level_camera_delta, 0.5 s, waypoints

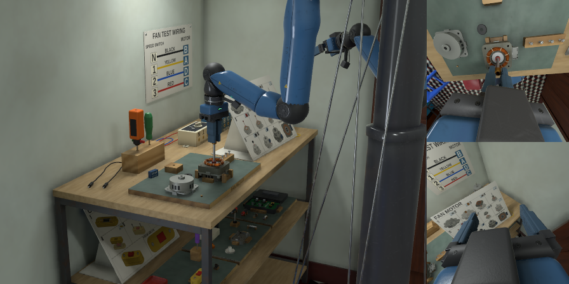R 424 309 2238, -43 42 80, 88 0 47, 94. L 3 551 1881, 0 100 0, 67 0 74, 15. Base. Camera 713, 0 29 96, 100 0 0

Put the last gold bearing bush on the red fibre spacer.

L500525500500500500485 B500500500
